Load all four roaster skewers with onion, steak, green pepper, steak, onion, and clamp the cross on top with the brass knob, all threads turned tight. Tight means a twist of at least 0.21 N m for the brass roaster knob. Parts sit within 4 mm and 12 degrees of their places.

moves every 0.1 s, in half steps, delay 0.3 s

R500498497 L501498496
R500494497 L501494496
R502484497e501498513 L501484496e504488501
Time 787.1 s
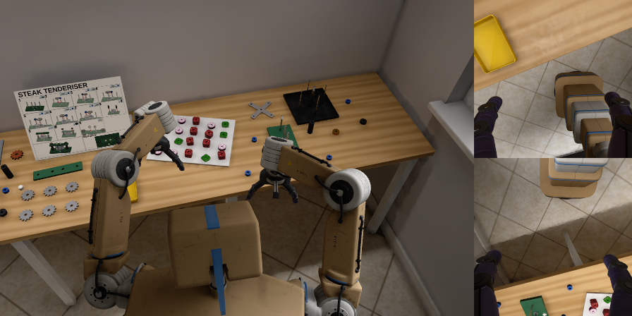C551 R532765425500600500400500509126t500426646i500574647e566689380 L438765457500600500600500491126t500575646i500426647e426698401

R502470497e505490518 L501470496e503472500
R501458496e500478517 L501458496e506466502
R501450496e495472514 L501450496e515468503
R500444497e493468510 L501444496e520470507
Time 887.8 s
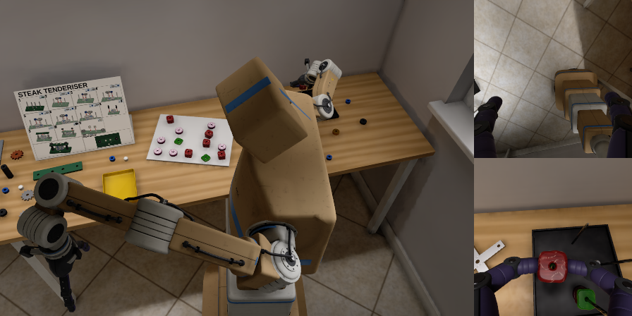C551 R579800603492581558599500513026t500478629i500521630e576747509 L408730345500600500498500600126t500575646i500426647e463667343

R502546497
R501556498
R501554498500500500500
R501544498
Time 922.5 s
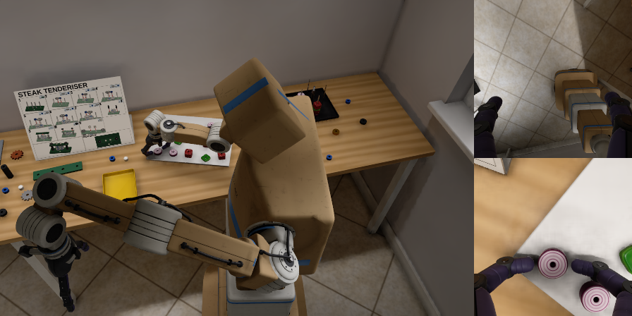C551 R418831529488597519585500553041t500470630i500529631e489773497 L408729345500600500498500600126t500575646i500426647e463666343

Rt500507500i500494500
hold
Ri500494500
Rt500499499i500498499
Rt500501498i500495497
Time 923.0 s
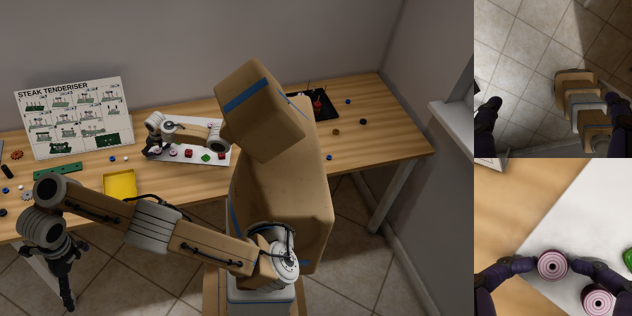C551 R418832529488597519585500553039t500472630i500527631e489773496 L408729345500600500498500600126t500575646i500426647e463666342

Rt500504497i500491495
Rt500505498i500491496
Rt500506498i500491497
hold
hold
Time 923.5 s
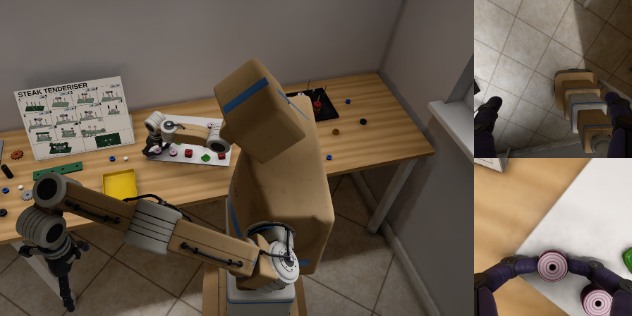C551 R418832529488597519585500553031t500475629i500523630e489773496 L408729345500600500498500600126t500575646i500426647e463666343

R502474497
R506448499
R521428505
R539418510500496500500
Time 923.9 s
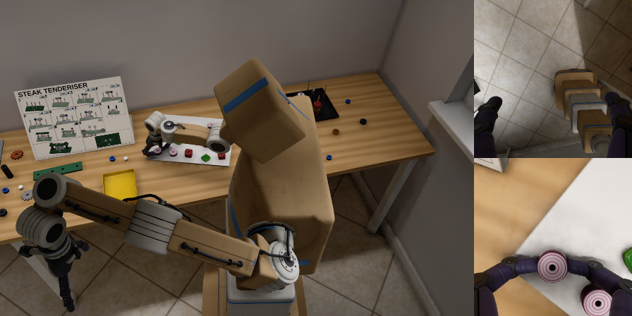C551 R418830529488597519585500553030t500476630i500523630e490773497 L408729345500600500498500600126t500575646i500426647e463666343

R567430523498494499500
R590452531500494497500
R602468535500498497500e569516509
R607476536500504497500
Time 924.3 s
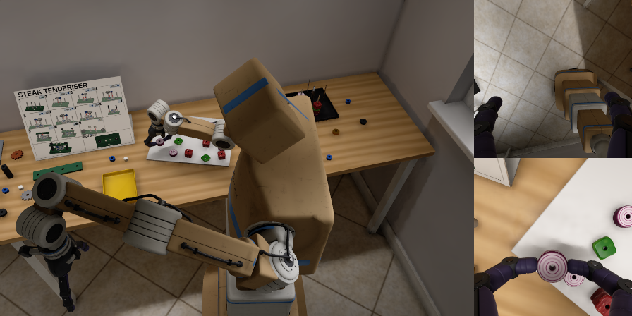C551 R426815532487597519584501555030t500476630i500523630e497774503 L408729345500600500498500600126t500575646i500426647e463666343

R608484534500510497500
R608488534501512498500
R607492536501516498500
R607494536500518497500
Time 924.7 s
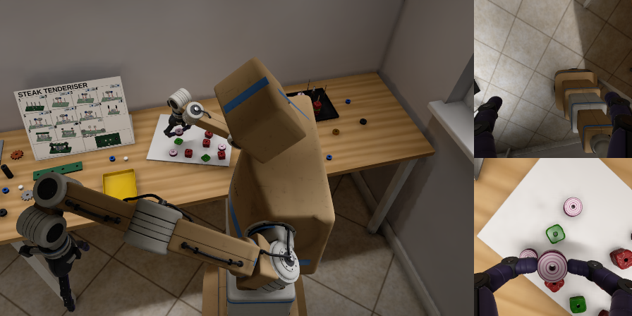C551 R448810539487597519585501553030t500476630i500523630e513777504 L408729345500600500498500600126t500575646i500426647e463666342

R610496535500520497500
R609498537501520498500
R609498537501520498500
R610496535501522498500
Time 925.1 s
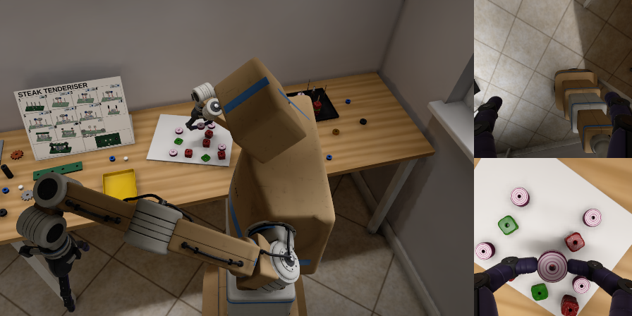C551 R468808546489597520590501544030t500476630i500523630e524778502 L408729345500600500498500600126t500575646i500426647e463667343

R607496536501522498500
R610494538500522497500
R610492535500520497500
R610490535501518498500
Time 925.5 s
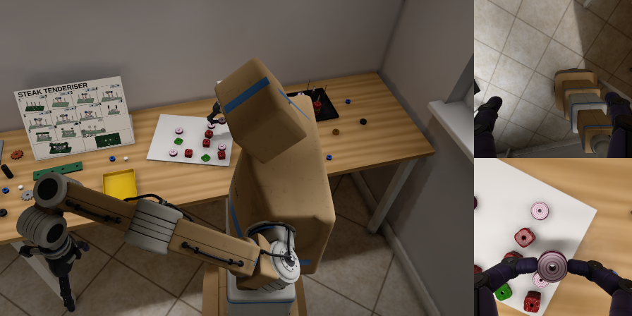C551 R491808554492597521595501530030t500476630i500523630e534779497 L408729345500600500498500600126t500575646i500426647e463667343

R610490535501520498500
R610488535500520497500
R608486534501518496500
R607486536502518497500
